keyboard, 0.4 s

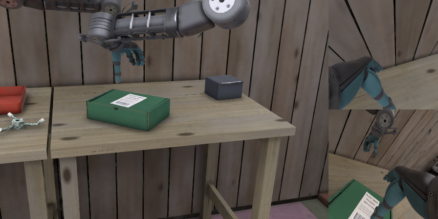R -117 287 1169, 12 95 28, 40 -30 86, 96, tips 15 -13 123, 21 104 125, 4 106 125, -13 106 122. L -142 278 1459, 37 93 -2, 34 -16 -93, 96, tips 15 12 123, 21 -106 124, 4 -106 125, -12 -107 122. Base. Camera 458, 1 34 94, 100 -3 0

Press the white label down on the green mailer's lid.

R> r11 i2 l1
